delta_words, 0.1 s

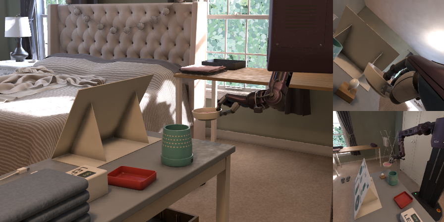R 194 370 1587, -60 75 29, -67 -66 33, 0, tips 13 36 102, 21 47 104, 1 47 104, -8 36 47, -18 35 43. Base. Camera 516, 0 22 98, 100 1 0

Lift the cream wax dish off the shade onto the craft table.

R right 13 down 47 away 16 cw 4t504521489i496487494m503487491r500500500l500500500 B500500500
